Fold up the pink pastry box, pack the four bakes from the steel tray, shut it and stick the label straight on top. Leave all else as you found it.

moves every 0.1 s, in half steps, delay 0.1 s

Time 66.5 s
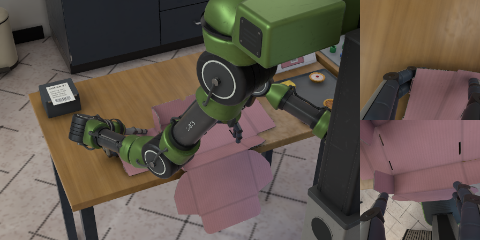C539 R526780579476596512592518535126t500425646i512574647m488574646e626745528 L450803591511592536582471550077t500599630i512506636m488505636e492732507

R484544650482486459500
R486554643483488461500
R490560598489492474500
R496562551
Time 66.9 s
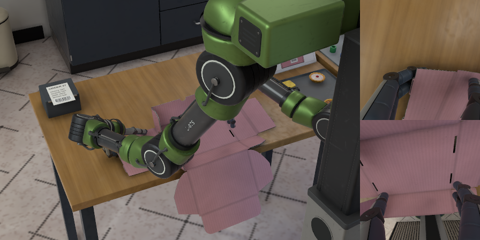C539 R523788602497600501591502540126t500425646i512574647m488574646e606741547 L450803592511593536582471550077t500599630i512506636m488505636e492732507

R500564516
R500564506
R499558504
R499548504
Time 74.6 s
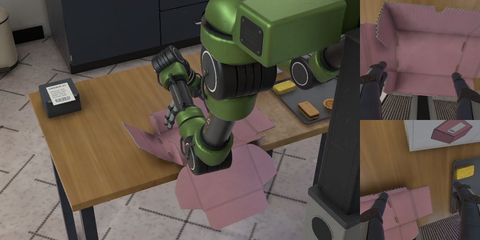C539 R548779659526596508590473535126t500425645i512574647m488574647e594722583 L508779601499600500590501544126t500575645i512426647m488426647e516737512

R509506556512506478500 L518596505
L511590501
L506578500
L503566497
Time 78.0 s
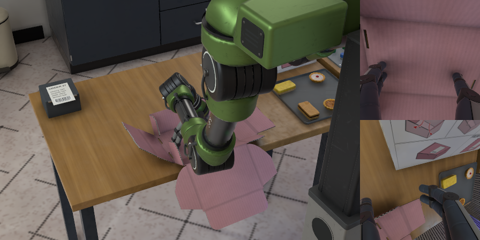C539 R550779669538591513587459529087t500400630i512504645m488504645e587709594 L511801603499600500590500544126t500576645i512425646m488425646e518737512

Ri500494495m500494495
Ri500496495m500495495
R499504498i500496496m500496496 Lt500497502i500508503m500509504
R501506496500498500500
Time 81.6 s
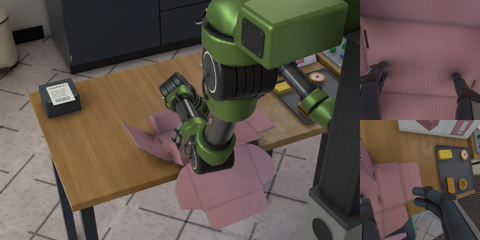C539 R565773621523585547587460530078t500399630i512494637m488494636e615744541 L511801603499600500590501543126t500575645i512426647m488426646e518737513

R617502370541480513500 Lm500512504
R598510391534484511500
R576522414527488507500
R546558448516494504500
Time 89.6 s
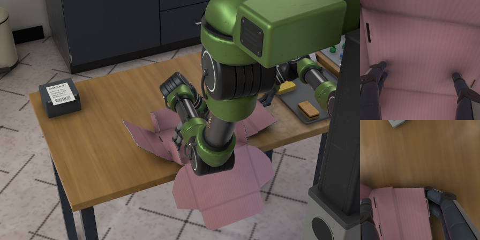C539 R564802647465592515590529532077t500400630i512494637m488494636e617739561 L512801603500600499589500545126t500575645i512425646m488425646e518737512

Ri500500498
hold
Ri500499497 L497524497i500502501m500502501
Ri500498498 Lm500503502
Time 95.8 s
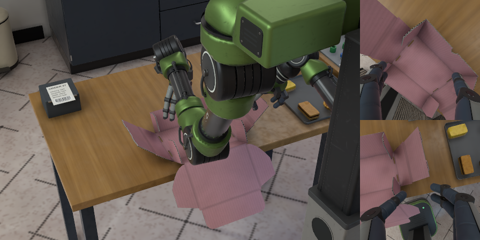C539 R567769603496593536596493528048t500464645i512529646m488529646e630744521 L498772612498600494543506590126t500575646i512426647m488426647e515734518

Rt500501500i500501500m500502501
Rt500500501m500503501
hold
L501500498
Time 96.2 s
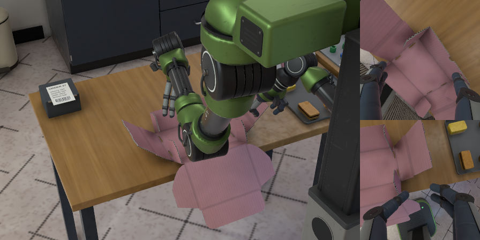C539 R566770598498592538596491528043t500469645i512529646m488529647e634743516 L496770614498600493535507594126t500575646i512426647m488426647e515733520

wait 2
R501500496 L501498496
R503498495 L500498494
hold
L501498496
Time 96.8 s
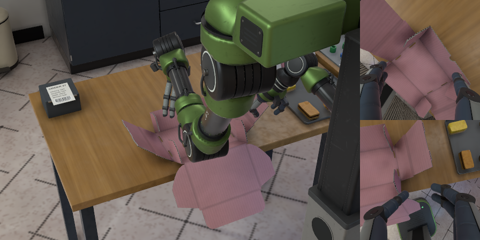C539 R566770598498593538596491528044t500469646i512530646m488530647e634743516 L497770613498600493535507593126t500575646i512426647m488426647e515733520

hold
R499500498
hold
Lt500502499i500499499m500498499
Lt500509495i500491495m500491495
Lt500519488i500481489m500481489
Lt500524484i500475485m500476485
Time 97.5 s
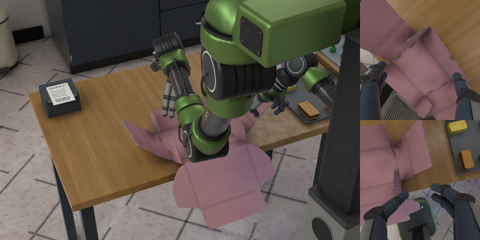C539 R566770598498593538596491528044t500469646i512530646m488530647e635743516 L497770613498600493535507593126t500578644i512424646m488424645e515733519

Lt500520486i500479486m500479486
hold
hold
hold
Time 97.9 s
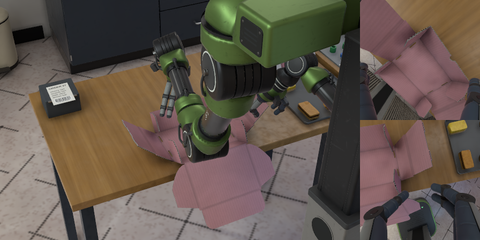C539 R566770598498593538596491528044t500469646i512530646m488530647e635743516 L497770613498600493535507593126t500602628i512399631m488400630e515733519

Lt500500499
R489508482502500499500 L503514503506498498500
R469524457503500497500 L510544514517492495500
R445542424504500493500 L515576525531486491500
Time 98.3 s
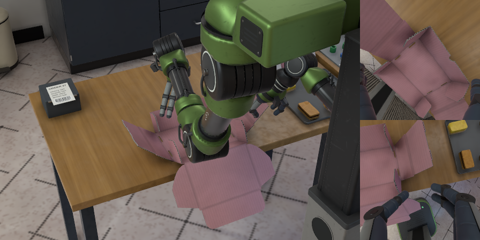C539 R565771597498592538596491528044t500469646i512530646m488530647e635743516 L497771614498600495534506594126t500602627i512398629m488398629e515733519

R429552402506500490500 L519598532539480489500
R419560390506500490500 L519602532540480489500
R419566388506498490500 L516598527535482490500
R429566402506498492500 L512584520525488493500
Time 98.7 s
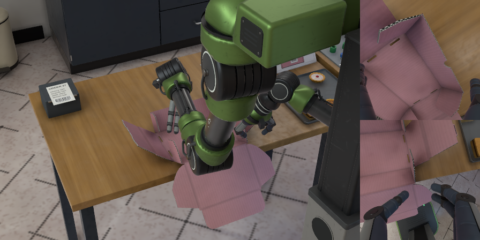C539 R554780581504591541595484527044t500469646i512530646m488530647e641743519 L500787620504599515524484596126t500601628i512398629m488398629e517737512

R445564422505498495500 L507568510
R463560450505500496500 L503552503
R482558474506500498500 L501540498
R495552489506498500500 L501528498
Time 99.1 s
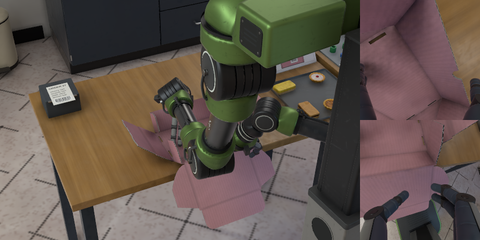C539 R544791569507589545594479527044t500469646i512530646m488530647e640743525 L501799622505597523520476595126t500601628i512398629m488398629e518738510

R499546498507498504500 L501520498
R500534500 L501520496
R500520500503498503500 Li500502501
Li500503502m500503502
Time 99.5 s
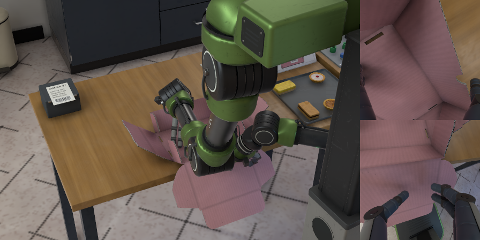C539 R544798568506587548594479527044t500469646i512530646m488530647e641743526 L501800622504598521520479596126t500601628i512396627m488396627e518737511

hold
Li500503502m500503502
hold
hold
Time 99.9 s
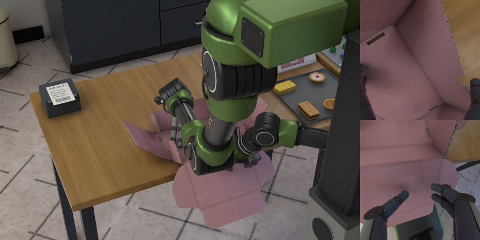C539 R544799568505587548594480527044t500469646i512530646m488530647e642743525 L501801622504598519519480596126t500601628i512398629m488398629e518737512

Li500502501
R498498501
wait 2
R497514503506500500500
R496530507511498503500
R495542512516496504500
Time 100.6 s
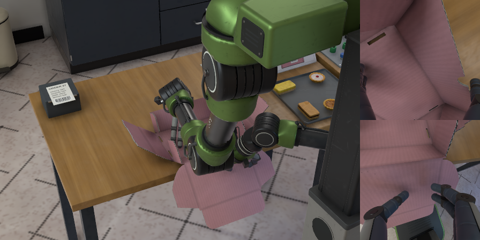C539 R544800568505587550594479527044t500469646i512530646m488530647e641743525 L501801622504598519519480596126t500601628i512398629m488398629e518737512

R492542517518496505500
R488538524518496503500 Li500501501
R484530533516496504500t500499500 Li500501500
R482518538512496505500
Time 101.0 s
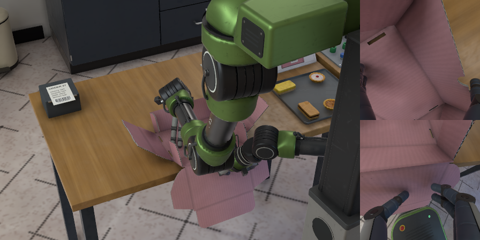C539 R542807572502581558594479527044t500469646i512530646m488530647e641743526 L501801622504598519519480596126t500601628i512398629m488398629e518737512

R483506536509498504500 Li500501500
R485494529507498504500
R489484520
R493472512502500499500 Lm500500501
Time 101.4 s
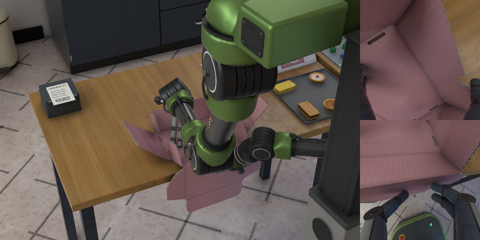C539 R540808578499578562594479527045t500469646i512531646m488530647e638744526 L501801622504598519519480596126t500601628i512398629m488398629e518737512

R496460507498502499500 Lt500502498i500499500m500500501
R496452507493502498500 Lt500503498m500500501
R496448507491502498500 Lt500502498m500501500
R492448515491502498500 Lt500501499i500502501m500503501
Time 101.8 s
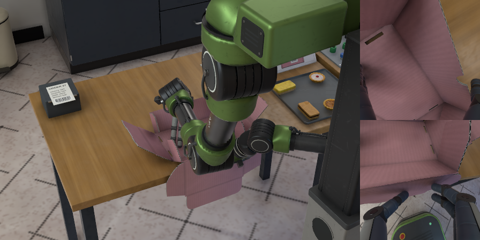C539 R539802579500580561594479527045t500468646i512531646m488530647e638744526 L501801623504598520519480596126t500603627i512396627m488396627e518737512

R489450522491504496500 Li500503502
R487454529489504497500
R484456532486504496500 Li500502501m500502501
R483460536486504496500t500498500 Li500502501
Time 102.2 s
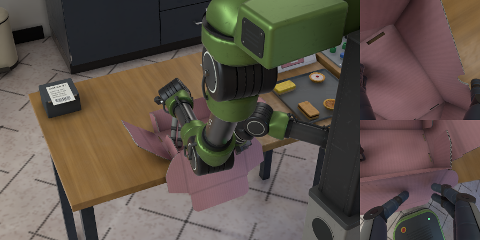C539 R538794582502583556594479528044t500469645i512531646m488530647e635744526 L501801622504598520520480596126t500602627i512398628m488398629e518737512

R482462540486504496500
R482468540486504496500
R482474538486504496500 Li500501500
R487484527 Lm500500499
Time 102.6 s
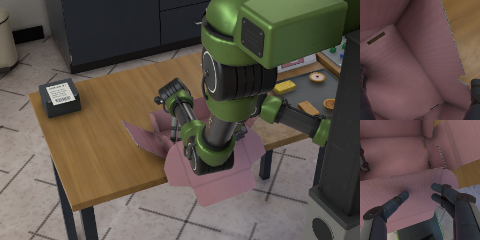C539 R535787588505587548594480528044t500469645i512531646m488530647e627745528 L501801622504598519519480596126t500602627i512399629m488399629e518737512

R494494516t500497501 Lt500502499
Li500499499m500499499
Lt500501499
Rt500496501 Lm500498498
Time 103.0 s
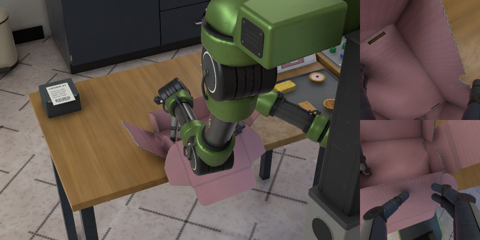C539 R534786590506589546594479528044t500470645i512531646m488530647e623745530 L500800622504598520519480596126t500605626i512399629m488399630e518737512

L505514495507500496500t500499500i500499499m500498498
L503504489490492493500
Rt500496502 L500492484470484490500t500499500i500499499m500498498
Rt500495502 L499478482454480490500
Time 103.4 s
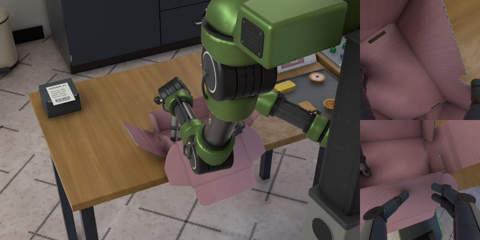C539 R534786590506589545594480528044t500469645i512531646m488530647e623745530 L501800622505599516517483597126t500602627i512399629m488399630e517737513

L499468482444482493500t500501499m500498498
L502464485439488496500t500503498i500499499m500498499
Rt500495501 L505462488438494501500t500504497
L506460490447498502500
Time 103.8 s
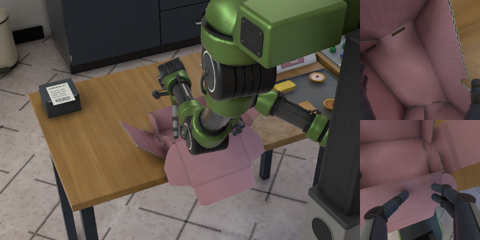C539 R534786590505589546594480528045t500469646i512531646m488530647e623745530 L501795619509598485508514599126t500604626i512399629m488398629e515731524

L509460489462500504500
R501506502 L512462482478500502500t500498501
L514464475t500498502
R503504503499500498500t500496500 L514470469496500501500t500498502
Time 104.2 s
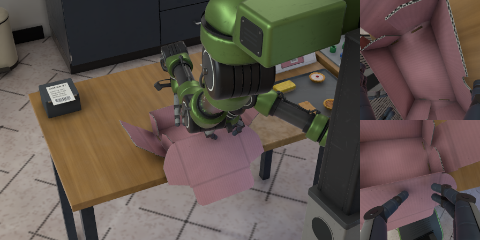C539 R534786591506589546594480528046t500467646i512531646m488530647e623745530 L502789616508593465507535593126t500603626i512399629m488397629e515723535

R503502503499498498500 L515476465
R504502505t500498500 L515484465500502500500
R502500506500498500500t500499500 L517490464504502499500
R502502506502498499500t500501500 L516498467506502498500t500497502
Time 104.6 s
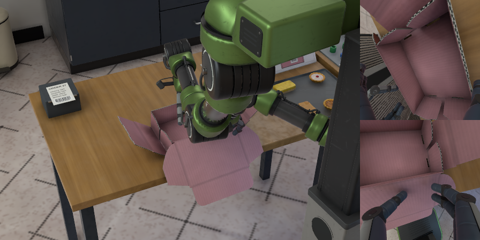C539 R534786592505589545593479529048t500465646i512531646m488530647e623745531 L504784611508593465507535594126t500606624i512399629m488397629e516727530

L514502469508500500500t500496503
Rt500501500 L510506476508500500500t500496503
L507512481508500498500
L506518486510500497500
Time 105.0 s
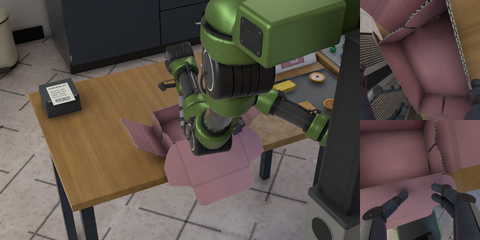C539 R534786592504589546593480531045t500468645i512531646m488530647e623745530 L506783608508595471505528596126t500602627i512399629m488397629e518731523

Rt500499501 L505520488512500499500
L507524488517500501500
L505526488521502502500
R502502506 L504532486526502505500
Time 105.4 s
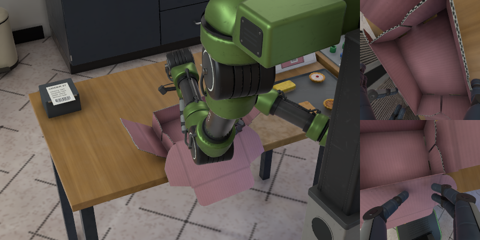C539 R534786591504589545593480531045t500469645i512531646m488530647e623745530 L506785608509598481504519598126t500602627i512399629m488397629e519734518

L504532486526502505500
L506532486524502506500t500499500
R500500506 L507526488520502505500t500499500
R502498506t500497501 L507522488511504503500t500501500
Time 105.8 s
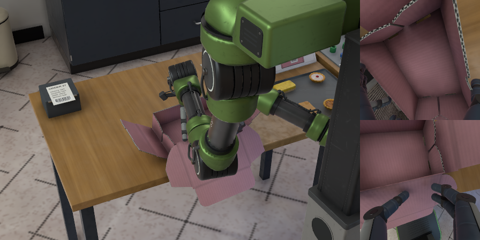C539 R534786591504589545593480531044t500470645i512531646m488530647e623745530 L506788608506600498502501600126t500601628i512397628m488397629e521739507

R502492501499504498500 Lt500501499
R505480495495504497500
R507468490493504498500
R521460494490502503500 L502514491t500497503
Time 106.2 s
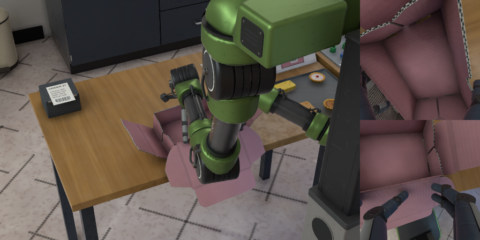C539 R535784591506590544593479530046t500467646i512531646m488530647e622745531 L507790608505600499503501600126t500604626i512395626m488397629e521740506

R542460509488502508500t500501500 Li500505504
R576464541481500520500
R609468571476500532500 Lt500496503i500506505
R632472592472498541500 Lt500495505i500507506
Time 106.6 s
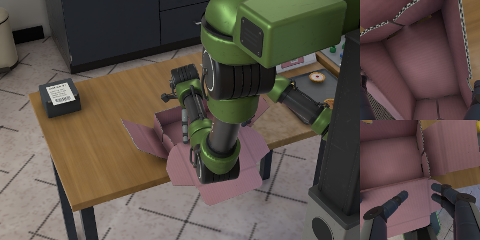C539 R543778594500593536594488531046t500468646i512531646m488530647e625745529 L507790607505600498503502600126t500606624i512394626m488397629e521740506

R638474600473498543500 Lt500495504i500508506
R636476601475498542500 Lt500496503i500509506
R634478600474498541500 Lt500494504i500510507m500501500
R607482578480500533500 Lt500496503i500510507
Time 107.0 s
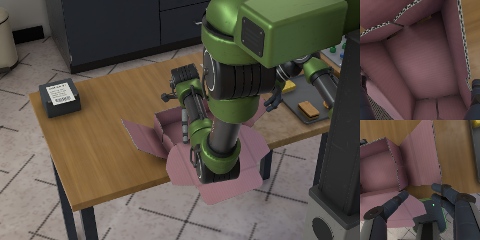C539 R566773611474595520593518532046t500468646i512531646m488530647e626745526 L507789607505600498504502600126t500602627i512395626m488397628e521740506

R565490546
Li500510507
Lt500499500i500511507m500499499
hold
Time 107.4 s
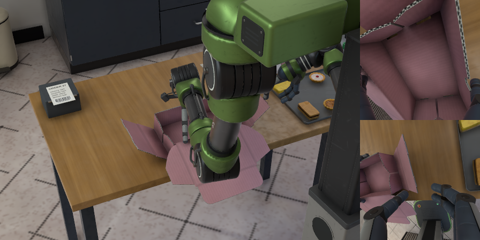C539 R576771619463592513590531530046t500468646i512531646m488530647e624745533 L507789607505600497504503600126t500601628i512395627m488399629e521739507

Lt500500501i500512508m500498499
Lt500501499
Lt500501499
R498500499 Li500511507m500501500
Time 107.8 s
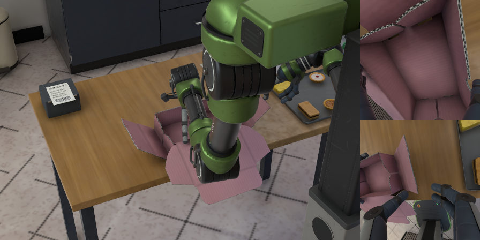C539 R576771619464592513590531530046t500468646i512531646m488530647e624745533 L507789607505600497504503600126t500604626i512397628m488397628e521739507

Lt500499501
R498500499 Li500512507
hold
Li500512507
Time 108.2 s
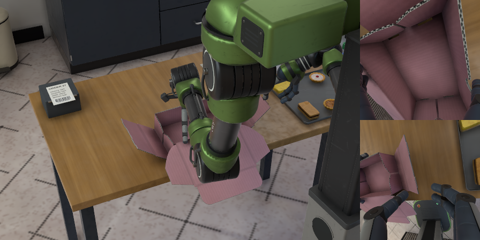C539 R576772619464592513590531530046t500468646i512531646m488530647e624745533 L507789607505600496504504600126t500604626i512397628m488400630e521739507

Li500511507
R501502504501500502500
R503506526499502504500 Lt500497502
R508510550498506509500
R510512574499510513500
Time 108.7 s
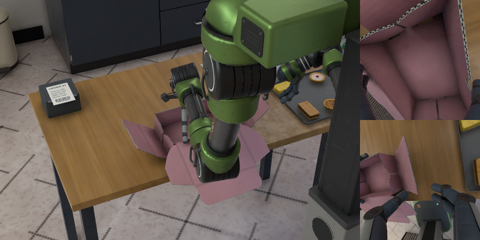C539 R576772620463592513590531530046t500468646i512531646m488530647e624745534 L507789607504600496504504600126t500604626i512398628m488400630e521739507

R511516584500512516500 Lt500499501
R510518587500512516500
R508522579499510517500
R503530562499508519500 Lt500499501
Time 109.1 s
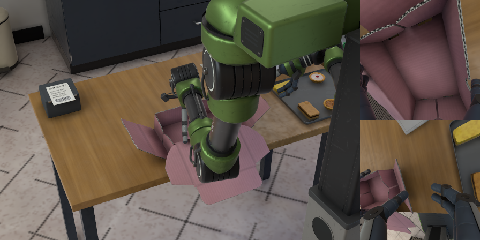C539 R578775633456589515589539524046t500468646i512531646m488530647e623744544 L507789607505600496504504600126t500603627i512397628m488400630e521739507

R495540541497506519500
R487558520497504519500
R479568508496502522500
R472558497496500522500
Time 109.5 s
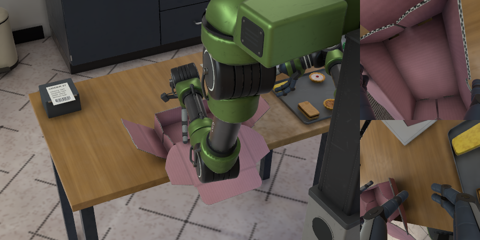C539 R577781642447584515584550520046t500468646i512531646m488530647e624742551 L507789607504600496504504600126t500604626i512397628m488400630e521739507

R462534492495500520500 Li500512508
R446512486497500518500
R434496479497500518500
R426478473497498518500
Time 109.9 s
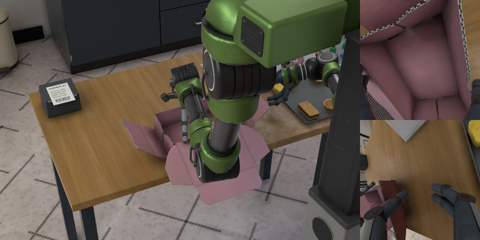C539 R571789642437577513578560519046t500468646i512531646m488530647e623742553 L507789607504600496504504600126t500604626i512397628m488400630e521739507

R425458469497494518500
R422450466496492516500t500501499 Lt500497502
R417452463496490516500
R410464461495490518500
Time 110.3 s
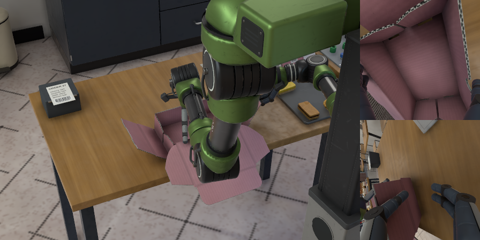C539 R558783637430570509571568519045t500468646i512531646m488530647e621742550 L507789607504600496504504600126t500603626i512397628m488400630e521739507

R405476458495488518500 Li500513508
R413490462496488514500t500499500
R425502469496486507500 Lt500501500
R440518477495482497500t500498501 Lt500501499
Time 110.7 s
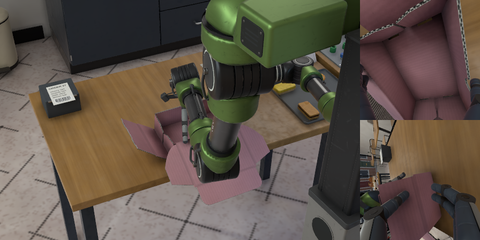C539 R543778630423564503563575521043t500470645i512531646m488530647e619742550 L507789607505600497504503600126t500601628i512397628m488400630e521739507

R452528484494480487500t500496501
R464528489499480473500t500496501
R475520492504482462500t500496501
R479514491509486452500 Li500512508
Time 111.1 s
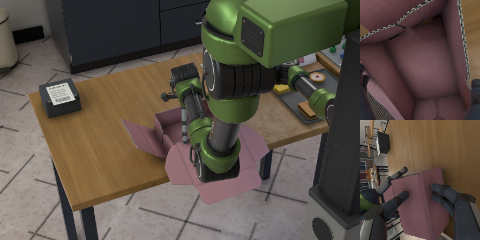C539 R534782627427568493564572526046t500469645i512531646m488533647e615741556 L507789607504600496504504600126t500602627i512398629m488400630e521739507

R481510491513490444500t500501500i500499500m500498500
R483516492512492440500t500506499i500496500m500495500
R486522494510494441500t500507499
R488530493510496445500 Lt500501500
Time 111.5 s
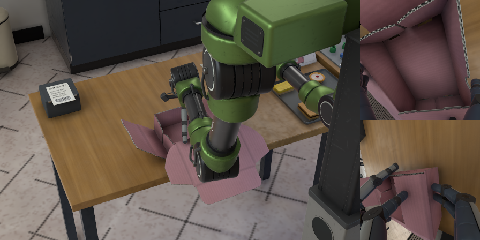C539 R532784626451587493580548535047t500468645i512531646m488533647e610739559 L506789607504600496504504600126t500602627i512398629m488400630e521739507

R490534493509496452500i500496499m500496499 Lt500501499
R492534492509498458500t500502500
R494534493508498462500 Li500510506
R494532493507500467500t500499500i500497500m500498500 Li500509506
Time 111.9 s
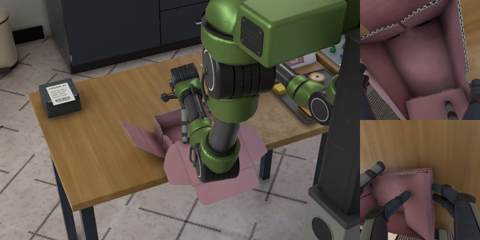C539 R531789626478598498590521539041t500473645i512531646m488531646e604737561 L507790607504600496504504600126t500603627i512400630m488400630e521739507

R496528495507500473500t500497500m500499500
R497520497i500498500 Lt500501499i500507505
Rt500497501i500498500m500499500
Rt500499501i500496500 Li500507505
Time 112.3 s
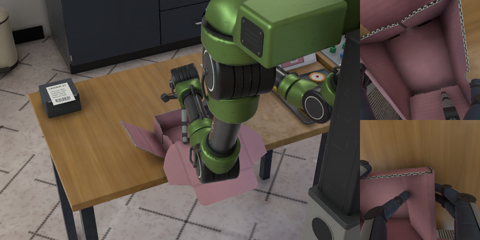C539 R530793626494600502592504540044t500471644i512531646m488532646e600736562 L507790607505600496504503600126t500602627i512400630m488400630e521739507

R501504498499500498500t500502500i500494499m500497500 Li500507505
Rt500505499i500493499m500495500 Lt500502498i500506505
hold
Rt500503499i500494499m500496499
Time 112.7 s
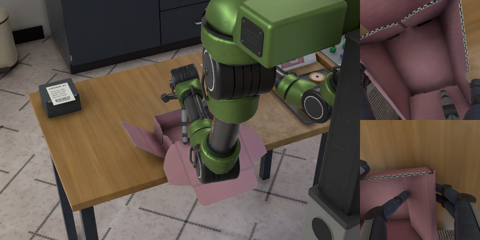C539 R530793626495600502592503540044t500470645i512531646m488532646e600736562 L507790607505600497504503600126t500602627i512398629m488400630e521740506

Rt500501500i500496500m500498500 Li500508506
Rt500499500i500497500m500499500
Ri500496500 Lt500503498i500509507
R501506498t500508498i500490498m500492498
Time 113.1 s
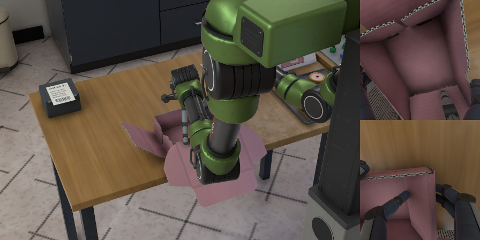C539 R530794626496600502592503540044t500471645i512531646m488532646e600736562 L507790607505600498503502600126t500602627i512396628m488400630e521740506

R504512499501500498500t500514497i500485497m500488498 Lt500501499i500510507
R504518501503500495500t500514496m500487497 Lt500498501
R504522499503500495500t500513496i500483496m500486497
R502524499t500511497i500482496m500485497 Li500510507
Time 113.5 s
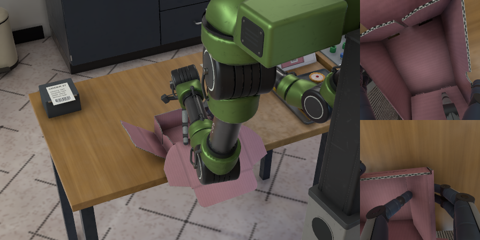C539 R531794626497600502592502540032t500478643i512527645m488528645e600736562 L507790606505600497504503600126t500604626i512397628m488400630e521740506

R501524498t500509498i500482496m500485497
R501522498t500508499i500483496m500486497
R501520496t500506499i500486497
R499518496t500501501i500490498m500491499
